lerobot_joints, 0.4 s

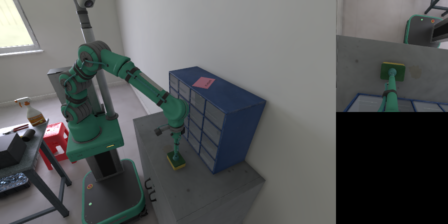R joints -46 24 18 83 -17 64 -78, 458 418 26, 0 0 -100, -96 -29 0, 40. Torso joints 568. Camera 925 185 670, -76 32 -56, 41 91 -3
{"j1.pos": -46.2, "j2.pos": 23.6, "j3.pos": 18.4, "j4.pos": 83.3, "j5.pos": -17.1, "j6.pos": 64.1, "j7.pos": -78.2, "grip.pos": 100, "t1.pos": 568.2}

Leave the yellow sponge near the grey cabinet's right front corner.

{"j1.pos": -45.7, "j2.pos": 24.4, "j3.pos": 18.2, "j4.pos": 82.5, "j5.pos": -17.3, "j6.pos": 64.4, "j7.pos": -78.7, "grip.pos": 100, "t1.pos": 568.1}
